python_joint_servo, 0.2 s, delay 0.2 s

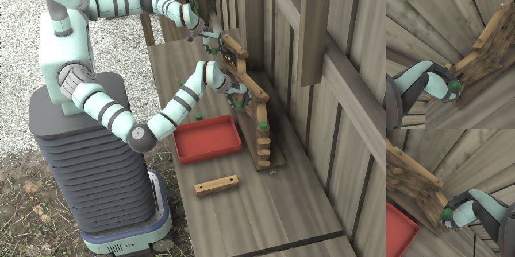R joints 50 66 -25 98 87 -94 60, 559 -348 234, 1 0 -100, 100 -1 1, 19, tips 13 22 105, 20 53 106, 6 53 106. L joints 82 24 -55 87 80 -114 106, 550 -22 233, 1 0 -100, -100 1 -1, 19, tips 11 -21 104, 21 -51 106, 6 -54 106. Torso joints 299. Base. Camera 285 -1520 1372, 6 70 -72, 97 -20 -11
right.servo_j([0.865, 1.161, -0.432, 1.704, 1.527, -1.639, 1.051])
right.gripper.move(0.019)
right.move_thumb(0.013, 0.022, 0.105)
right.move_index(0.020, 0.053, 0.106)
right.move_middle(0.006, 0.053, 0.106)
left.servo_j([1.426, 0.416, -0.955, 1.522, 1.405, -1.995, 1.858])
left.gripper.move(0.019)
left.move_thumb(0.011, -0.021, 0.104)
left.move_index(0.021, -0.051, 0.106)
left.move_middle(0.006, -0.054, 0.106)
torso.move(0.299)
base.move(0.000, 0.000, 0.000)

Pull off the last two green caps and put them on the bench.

right.servo_j([0.544, 1.228, -0.329, 1.765, 1.417, -1.392, 0.898])
right.gripper.move(0.004)
right.move_thumb(0.013, 0.027, 0.104)
right.move_index(0.020, 0.051, 0.105)
right.move_middle(0.005, 0.048, 0.104)
left.servo_j([1.312, 0.427, -1.079, 1.795, 1.397, -2.106, 2.151])
left.gripper.move(0.004)
left.move_thumb(0.013, -0.027, 0.103)
left.move_index(0.020, -0.048, 0.105)
left.move_middle(0.006, -0.050, 0.104)
